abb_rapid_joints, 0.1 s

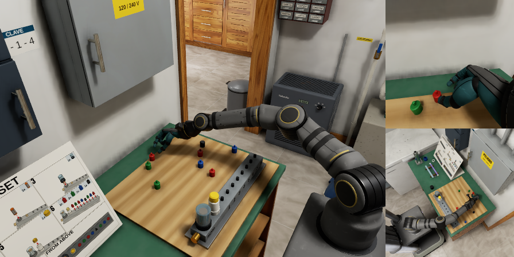R joints 38 78 56 57 -26 17 25, 734 -26 877, 29 68 -67, 91 -42 -4, 18, tips 13 18 105, 13 61 106, 5 36 62. Torso joints 531. Base. Camera 113 639 1579, 47 -68 -57, -83 -55 -2
MoveAbsJ [38.2,78.0,55.9,57.1,-26.2,16.7,24.8], vmax, fine, tool0;
g_MoveTo 18.3;
Set_thumb [12.8,17.9,104.8];
Set_index [12.6,61.2,105.5];
Set_middle [5.3,36.4,62.5];
Set_torso [531.1];
Set_base [0.0,0.0,0.0];

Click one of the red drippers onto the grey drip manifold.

MoveAbsJ [34.9,79.6,54.4,54.7,-26.1,15.3,25.8], vmax, fine, tool0;
g_MoveTo 18.4;
Set_thumb [13.0,17.7,104.8];
Set_index [13.1,61.2,106.0];
Set_middle [5.2,36.5,61.8];
Set_base [0.1,-0.1,0.0];
